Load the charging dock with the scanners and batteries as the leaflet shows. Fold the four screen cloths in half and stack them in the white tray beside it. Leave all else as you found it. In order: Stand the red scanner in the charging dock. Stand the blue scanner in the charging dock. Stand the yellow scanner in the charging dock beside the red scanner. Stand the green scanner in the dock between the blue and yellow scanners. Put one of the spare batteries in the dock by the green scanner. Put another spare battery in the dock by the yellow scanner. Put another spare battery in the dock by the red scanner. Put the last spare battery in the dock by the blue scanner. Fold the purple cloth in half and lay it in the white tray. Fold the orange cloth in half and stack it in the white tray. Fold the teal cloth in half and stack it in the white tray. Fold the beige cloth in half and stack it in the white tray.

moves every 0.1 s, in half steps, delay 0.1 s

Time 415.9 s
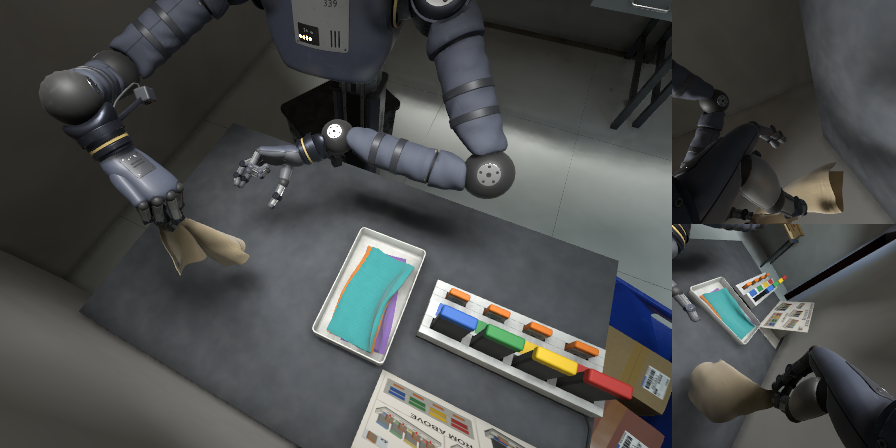C561 R422631327485594469590500456000t517535624i524550626m506549624r490543556l478541551e376622411 L446667365443535425580500440086t515504624i523403626m506403625r490460566l479461559e565642355

L507506465501528498500
L507506463501530498500
L507506463501530498500
L507506463501530498500
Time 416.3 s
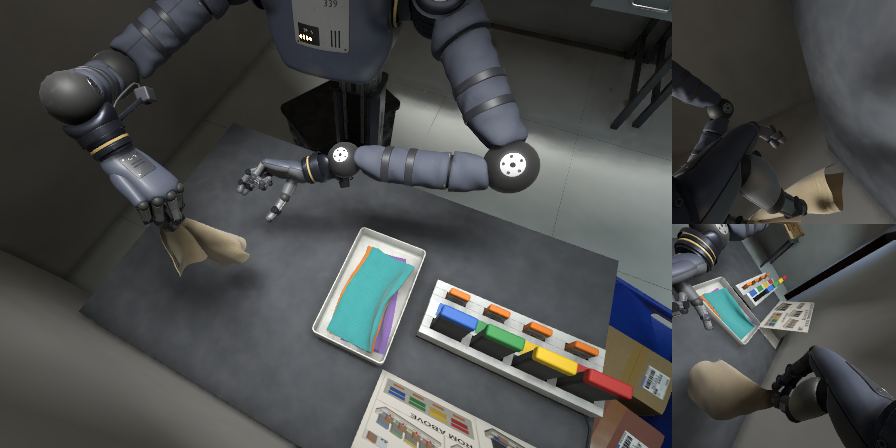C561 R422631327485594469590500456000t517535624i524550626m506549624r490543556l478541551e376622411 L447669358430535438566500425086t515504624i523403626m506403625r490460566l479461559e571632351

L507508463501530498500
L507508463501530498500
L505506462503530499500
L504506463501530498500
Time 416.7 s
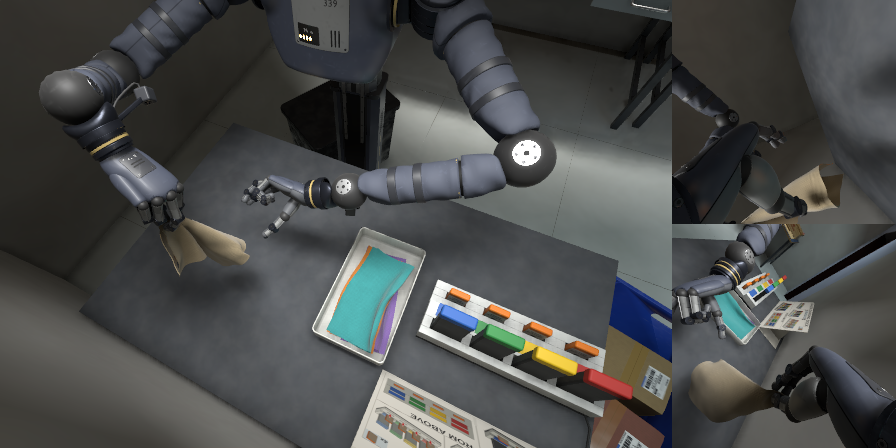C561 R422631327485594469590500456000t517535624i524550626m506549624r490543556l478541551e376622411 L448670350418536455548500412086t515504624i523403626m506403625r490460566l479461559e572623348

L504508463501530498500
L504506463501530498500
L506506464501528498500
L505506471500522500500
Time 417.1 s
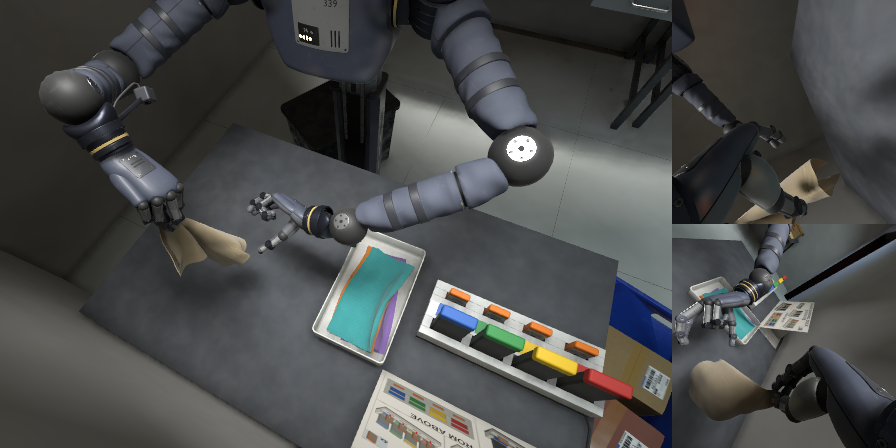C561 R422631327485594469590500456000t517535624i524550626m506549624r490543556l478541551e376622411 L448672343411537474528500404086t515504624i523403626m506403625r490460566l479461559e567618345

L502504480500516500500
L500502491
hold
L501500503500500500500
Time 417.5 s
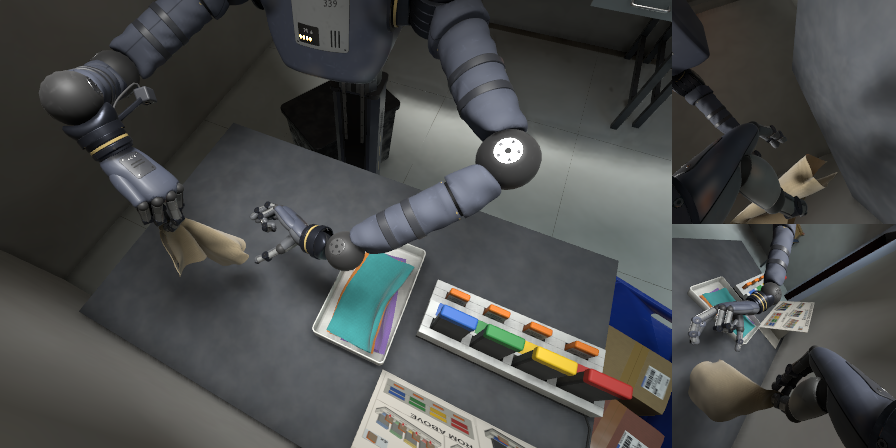C561 R422631326485594469590500456000t517535624i524550626m506549624r490543556l478542551e376622411 L449673339408537485516500401086t515504624i523403626m506403625r490460566l479461559e562617343

hold
hold
R501500498496500503500 L495500504500492500500
R499502497490498506500 L492498511501484498500
